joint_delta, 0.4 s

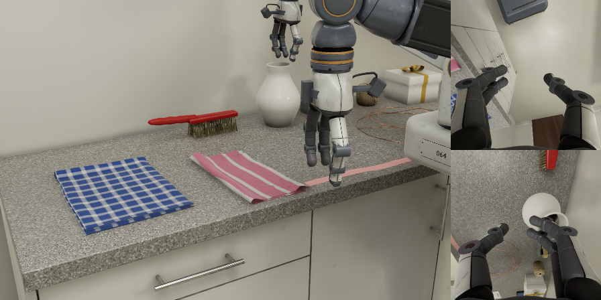R joints 80 110 163 0 -105 8, 149 -732 1146, 1 -8 -100, 4 -100 9, 31, tips 0 -38 146, 12 14 147, -12 8 147. L joints -29 106 127 0 -106 -82, 513 -82 1099, 0 0 -100, 35 94 0, 60, tips 0 39 145, 12 -38 147, -12 -38 147. Torso joints 684. Camera 978 480 1390, -43 -83 -35, -88 47 -3

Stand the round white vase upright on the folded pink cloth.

R500500500500500500487t500508500i500491500m500496500 L500500500500500500499t500499501i500500500m500500500
